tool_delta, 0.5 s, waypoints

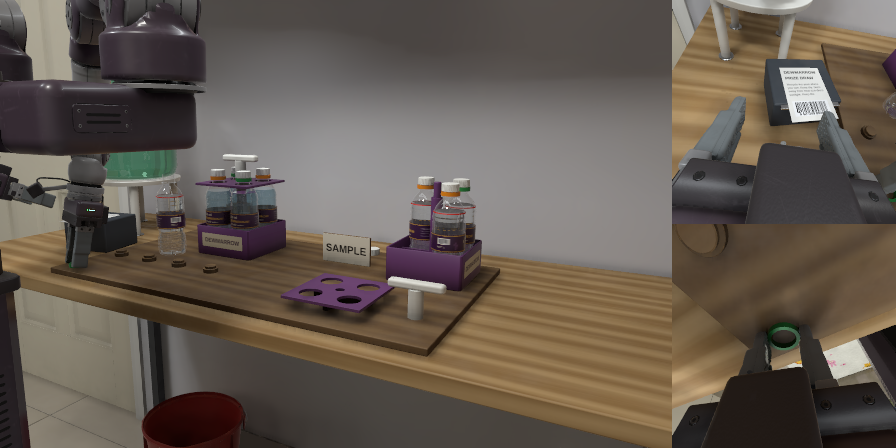R -525 288 1052, -15 98 -13, 66 0 -75, 33. L -667 185 1190, 51 42 75, 83 -1 -56, 80. Base. Camera 315, 0 20 98, 100 0 0

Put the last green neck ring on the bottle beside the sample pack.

R513505412500500499496 L501510505496500502500
